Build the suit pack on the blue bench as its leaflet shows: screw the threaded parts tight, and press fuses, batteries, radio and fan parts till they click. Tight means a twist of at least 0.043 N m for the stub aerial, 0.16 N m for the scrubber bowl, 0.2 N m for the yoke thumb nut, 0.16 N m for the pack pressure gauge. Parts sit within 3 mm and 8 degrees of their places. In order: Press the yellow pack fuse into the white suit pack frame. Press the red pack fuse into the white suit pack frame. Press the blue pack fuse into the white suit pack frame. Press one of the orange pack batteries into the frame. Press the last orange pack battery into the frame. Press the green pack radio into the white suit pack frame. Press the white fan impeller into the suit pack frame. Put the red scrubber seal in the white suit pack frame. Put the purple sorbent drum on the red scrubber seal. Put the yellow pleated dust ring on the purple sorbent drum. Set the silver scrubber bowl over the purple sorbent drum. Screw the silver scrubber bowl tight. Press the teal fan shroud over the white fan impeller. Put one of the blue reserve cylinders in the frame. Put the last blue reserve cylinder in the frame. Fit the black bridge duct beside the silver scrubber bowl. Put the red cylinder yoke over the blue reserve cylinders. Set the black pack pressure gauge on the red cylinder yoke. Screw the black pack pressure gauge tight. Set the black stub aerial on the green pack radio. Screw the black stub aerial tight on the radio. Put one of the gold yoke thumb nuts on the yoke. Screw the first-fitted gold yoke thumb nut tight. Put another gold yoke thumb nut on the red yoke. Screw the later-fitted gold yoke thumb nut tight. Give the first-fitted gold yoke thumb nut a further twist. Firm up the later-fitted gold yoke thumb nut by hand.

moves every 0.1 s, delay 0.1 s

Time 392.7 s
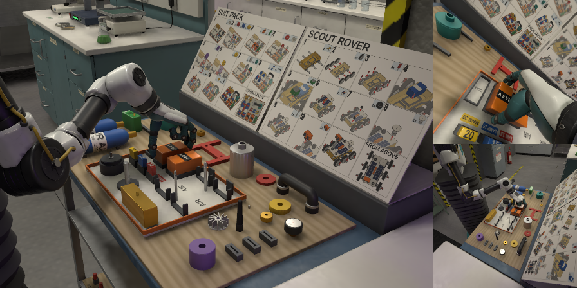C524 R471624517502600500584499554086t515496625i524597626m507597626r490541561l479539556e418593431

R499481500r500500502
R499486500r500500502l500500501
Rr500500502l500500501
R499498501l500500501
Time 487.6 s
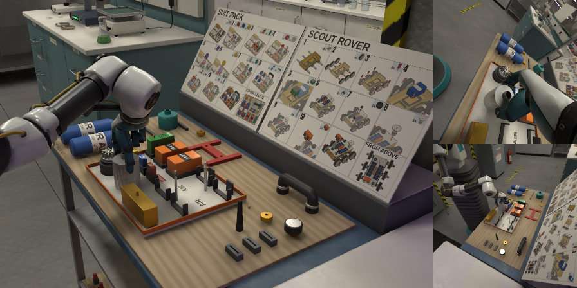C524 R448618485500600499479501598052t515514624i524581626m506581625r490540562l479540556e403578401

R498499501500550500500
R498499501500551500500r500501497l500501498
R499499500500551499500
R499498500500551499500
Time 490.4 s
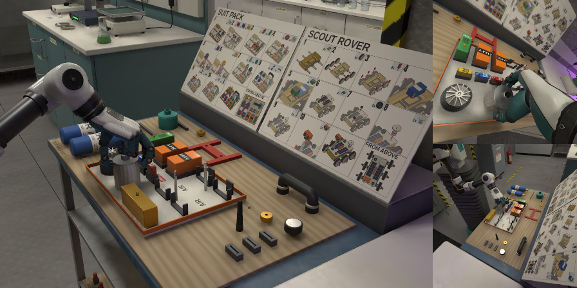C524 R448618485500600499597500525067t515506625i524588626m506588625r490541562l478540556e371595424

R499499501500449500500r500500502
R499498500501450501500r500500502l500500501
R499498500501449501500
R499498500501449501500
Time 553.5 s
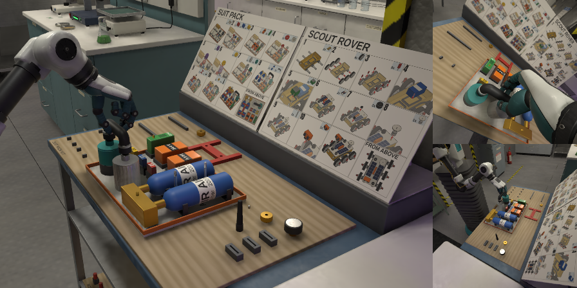C524 R442601495502600499584499555018t515531624i524564625m506564625r490543556l478541551e372592433

R497503501
R498502500
R499503500
R499503500
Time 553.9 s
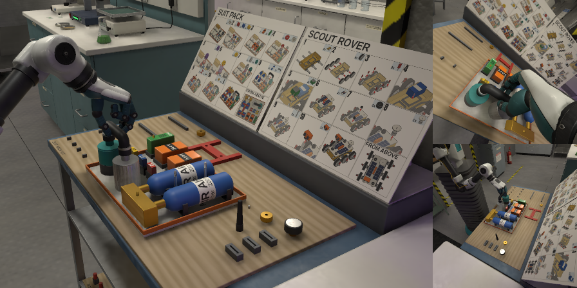C524 R441603495503600501583497556018t515531624i524564625m506564625r490543556l478541551e371593432

hold
R499500500500500499500
hold
hold
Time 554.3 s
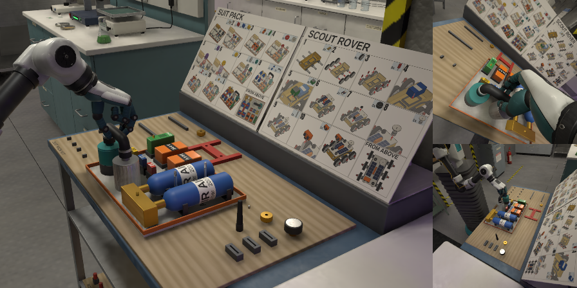C524 R442604495503600501583497556018t515531624i524564625m506564625r490543556l478541551e370593431

R498502501
R499505501
R499504500
hold
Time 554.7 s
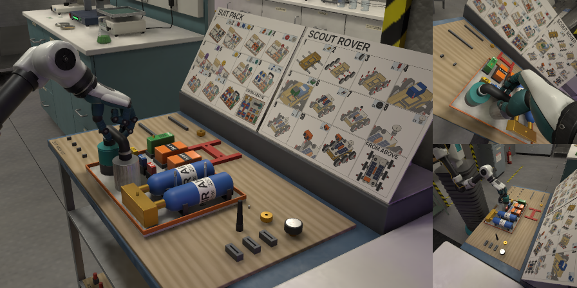C524 R441606495503600501583497556018t515531624i524564625m506564625r490543556l478541551e369594431

hold
Rt501514496i499492498m500493497
Rt500499500i500499500m500499500
Rt500498500i500502500m500502500
Rt500496500i500504500m500504500
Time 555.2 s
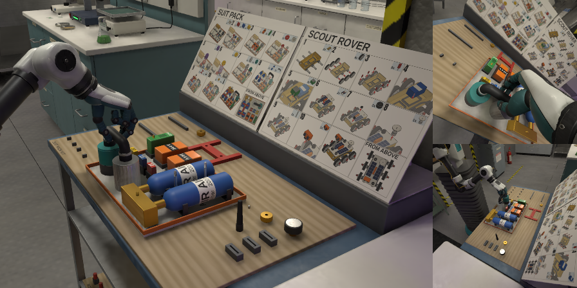C524 R442606495503600501583497556019t515530624i524564626m506564625r490543556l478541551e369594430

Rt500494500i500507500m500507500r500499502l500499501
Rt500494500m500506500r500497503l501497503
Rt500496500i500503500m500503500r500499505l501498505
Rt500499500r500499503
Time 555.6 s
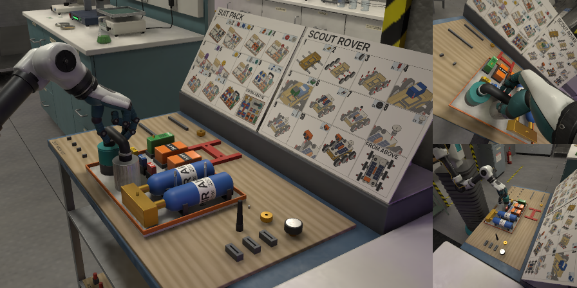C524 R442606495503600501583497556033t515523624i524571626m506571625r490541558l479539553e369594430

R499496501r500500502l500500503
R499492501r500500502
R499481500r500500502l500500502
R499467500r500500502
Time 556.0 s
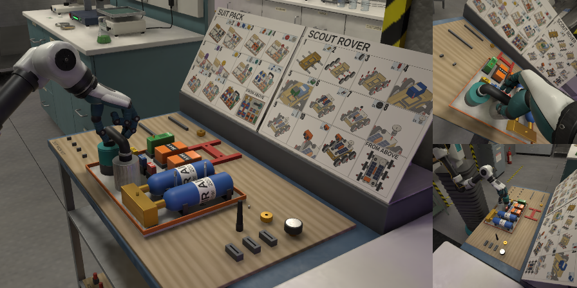C524 R442605495503600501583497556034t515523624i524571626m506571625r490541561l478539557e370593431

R499467500r500500502l501500502
R499481501r500500502
Rr500500502
R498499500
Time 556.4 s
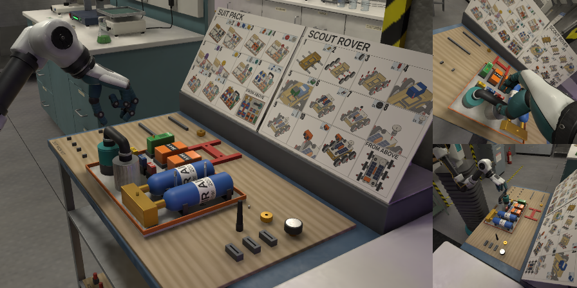C524 R442594495504600501583496556034t515523624i524571626m506571625r490541564l479539559e374592435

Rr500499501
B503498500
B511492500
B522483500
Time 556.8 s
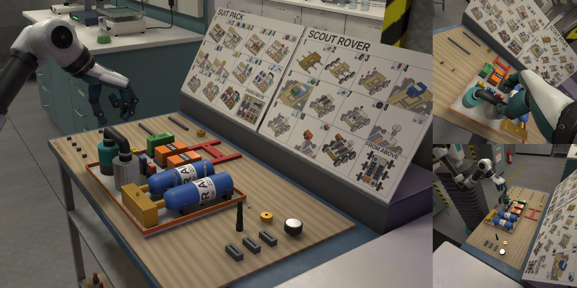C524 R442594495504600501583496556034t515523624i524571626m506571625r490540566l479539559e374592435

B532475500
B537471501
B538470501
B534474500
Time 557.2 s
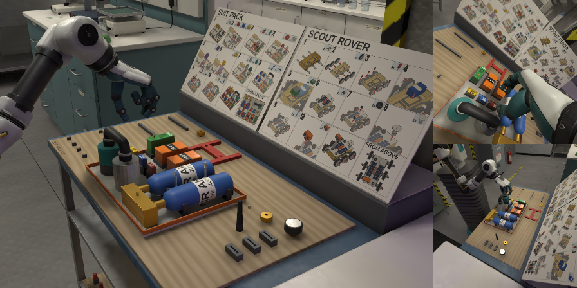C524 R456594499504600501583496556034t515523624i524571626m506571625r490540566l479539559e389591439

B527479500
B516488500
hold
hold
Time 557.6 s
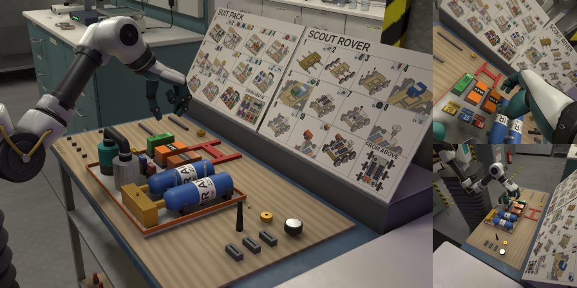C524 R472595503503600501583497556034t515523624i524571626m506571625r490540566l479539559e402592443

hold
hold
hold
hold
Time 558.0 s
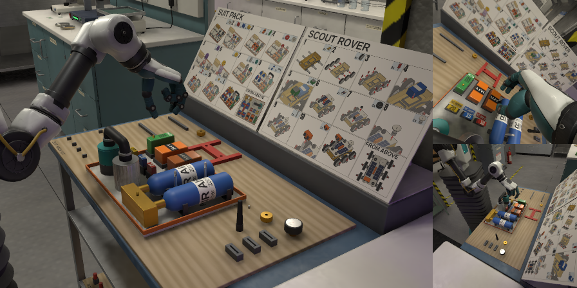C524 R470594503504600501583496556034t515523624i524571626m506571625r490540566l479539559e402592443

hold
hold
hold
R510510512t500499500i500501500m500501500
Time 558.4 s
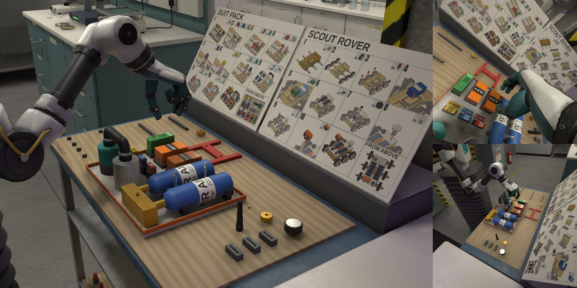C524 R471595503503600501583497556034t515523624i524571626m506571625r490540566l479539559e403592443

R523522525500501501500
R528528531
R528527532500501500500
R528527531500502500500
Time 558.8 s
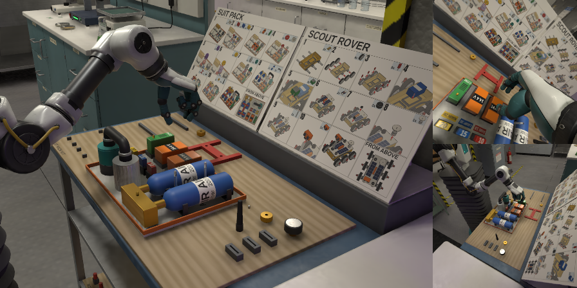C524 R479602511502600500584498555035t515522624i524572626m506572625r490540566l479539559e406589448

R527526531
R526525530500501500500
R525526529500501500500
R521525524501501500500
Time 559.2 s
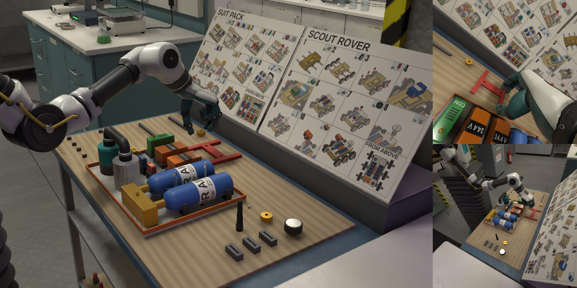C524 R491614525501600499585500553035t515522624i524572626m506572625r490540566l479539559e411583460

R515524517501501500500
R508515509
R502506503
hold
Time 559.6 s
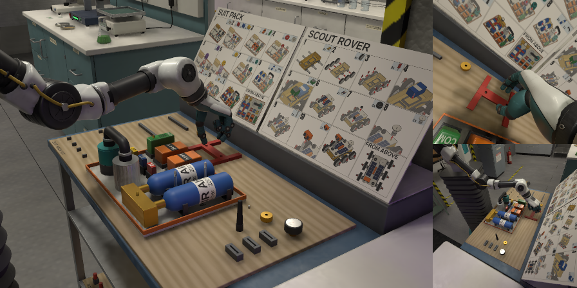C524 R498625532500600500585501552035t515522624i524572626m506572625r490540566l479539559e416576467

R498499500
hold
hold
hold
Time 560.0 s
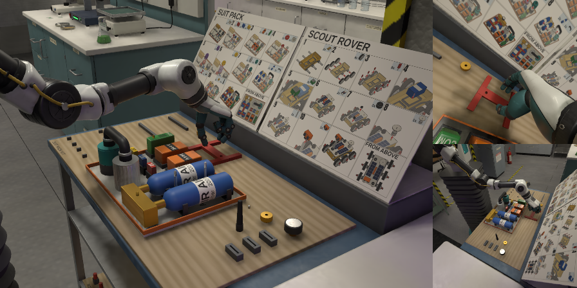C524 R498625532500600500585500552035t515522624i524572626m506572625r490540566l479539559e416576467

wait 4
R499498499
hold
hold
hold
R498508499
R499518498
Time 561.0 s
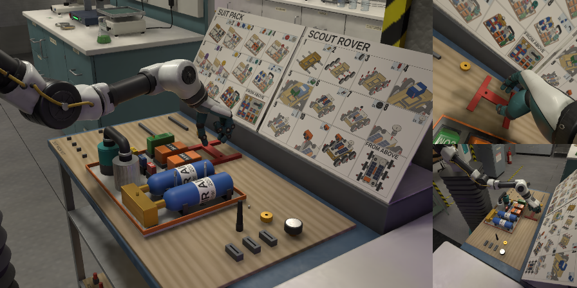C524 R498625532500600500585500552035t515522624i524572626m506572625r490540566l479539559e416576467

R498519499
R499512500
R498505500
hold
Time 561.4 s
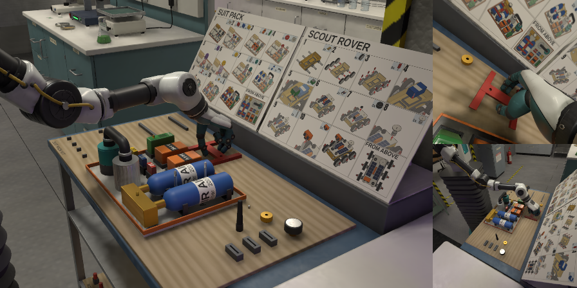C524 R498633532500600500585500552036t515521624i524572625m506572625r490540566l479539559e416575468

hold
hold
Rt500505500i500494500m500495500
hold
Ri500494500m500495500
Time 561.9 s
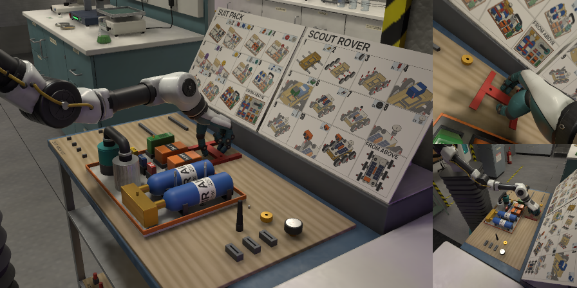C524 R498633532500600500585500552032t515523624i524570626m506570625r490540566l479539559e416575468

Rt500505500i500494500m500495500
Ri500494500m500495500
Rt500505500i500499500m500495500
Rt500501500i500498500m500499500
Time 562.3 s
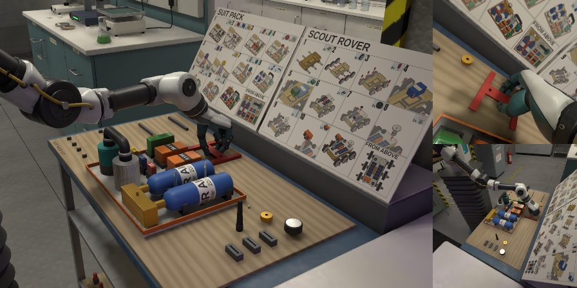C524 R498633532500600500585500552022t515527625i524564626m506564626r490540566l479539559e416575468

Rt501507498i499495498m500497498
Rt501513496i499491497m500494497r500500497l500501498
Rt502518495i498490497m500492497l501500497
R499499499r500500497l501500497
R499496500r500500497l501500497
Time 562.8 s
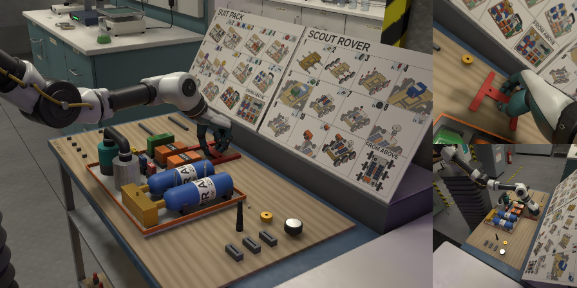C524 R498633532500600500585500552019t515528624i524562625m506563625r490540563l479539557e416575468

R499491500r500500497
R499482500t501517495i499491497r500500497l500500498
R499475500r500500497l500500498
R499481499
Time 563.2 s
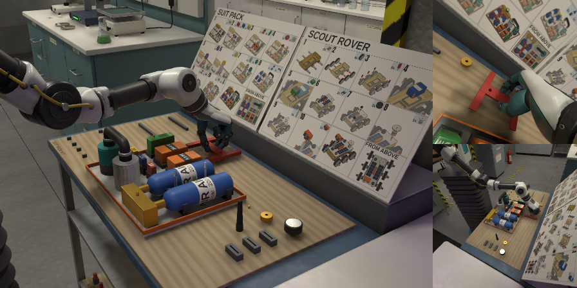C524 R498629532500600500585500552019t515529624i524563626m506563625r491540560l479539554e416576467

R498491499
Rr499501498l500501499
hold
hold
Rt502517495m500492497r500502499l500501499
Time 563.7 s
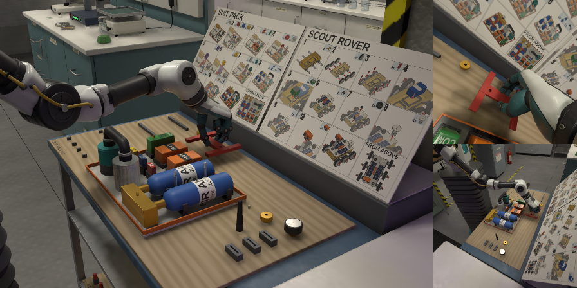C524 R498626532500600500585500552019t515529624i524562625m506563625r490540557l479540552e416576467

R499486500500498500500
R499465500500494500500
R498454494500489500500
R495456483500481500500
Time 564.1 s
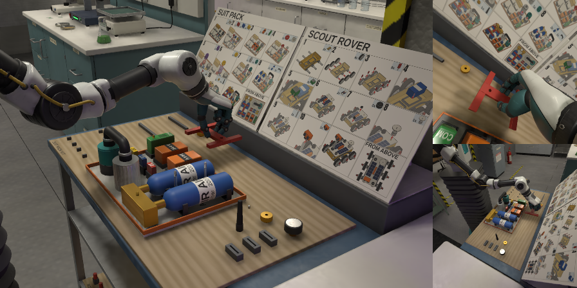C524 R498614531500600500580500559019t515529624i524562625m507563625r490542556l478541551e418576465

R493469471500475500500
R491483463500471500500
R489494458500469500500
R489497457500469500500
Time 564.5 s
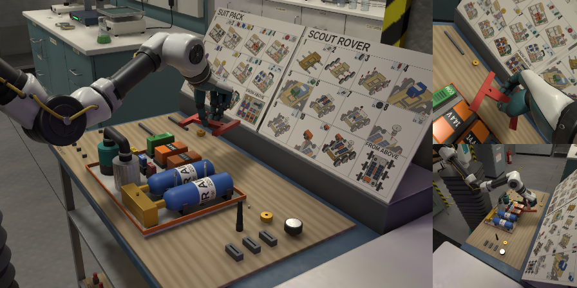C524 R495607519501600500556499583019t515529624i524562625m507563625r490542556l478541551e422579453

R489497457500469500500
R488498457500468500500
R488498457500469501500
R489498457500469501500
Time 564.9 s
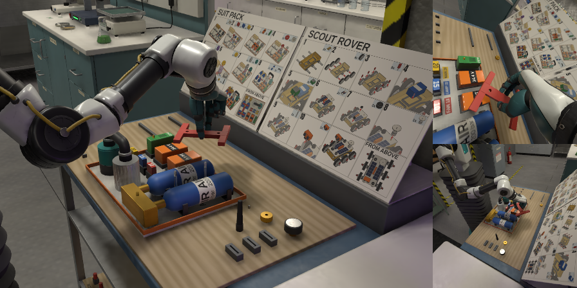C524 R491607501502600501513499599019t515529624i524562625m507563625r490542556l478541551e430578428

R489498456500469501500
R489498457500469501500
R490501460500471501500
R491506464500473501500
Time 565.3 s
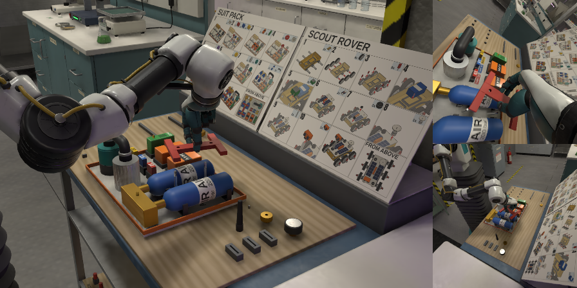C524 R487607483501600501468499595019t515529624i524562625m507563625r490542556l478541551e438568409

R493507474500480501500
R497505487500490500500
R498503497
R499501500
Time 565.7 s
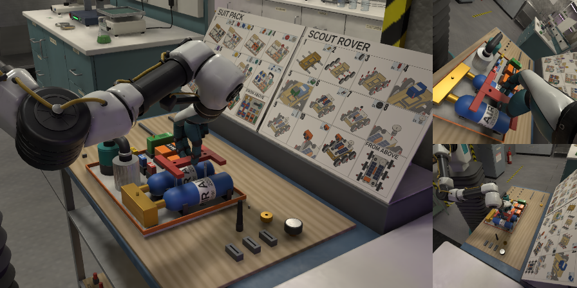C524 R485610474501600502447499585019t515529624i524562625m507563625r490542556l478541551e439563404

hold
hold
hold
R499500500
R499502500501501500500
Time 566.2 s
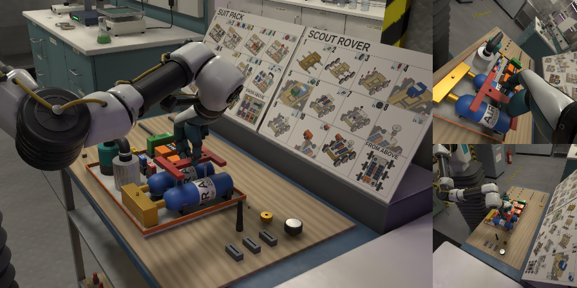C524 R485610474501600501447499585019t515529624i524562625m507563625r490542556l478541551e439564404

R498502500
R498502500t503517495i499492498r500501499l500501500
R499502500
R499503500
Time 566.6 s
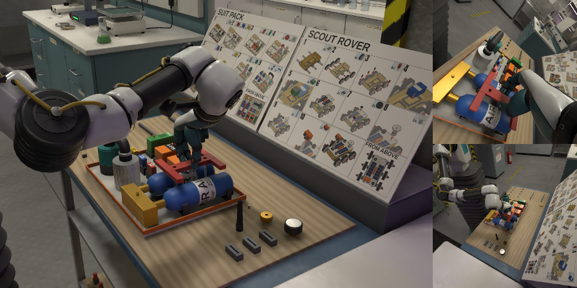C524 R485612474501600502448498585019t515529624i524563626m507563625r490543556l478542551e439564404

hold
hold
hold
R499502500
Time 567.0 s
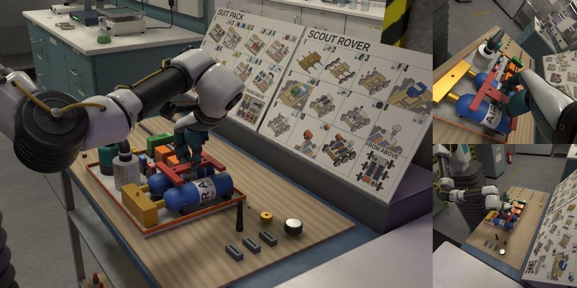C524 R485613474501600502448498585019t516529624i524563626m507563625r490543556l478542551e438565405

R499505500
R499507501
R499506500
R498503500
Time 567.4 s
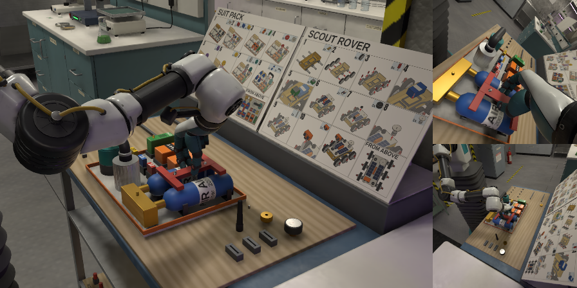C524 R485616474501600502448498585019t516529624i524563626m507563625r490543556l478542551e438566406

R498500500
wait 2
R499499500t501509498i499496499m499496498
Rt500499500i500499500m500499500
Rt500498500i500502500m500502500
Rt500496500i500504500m500504500
R499499500t500495500i500508500m500507500r500499502l500499501
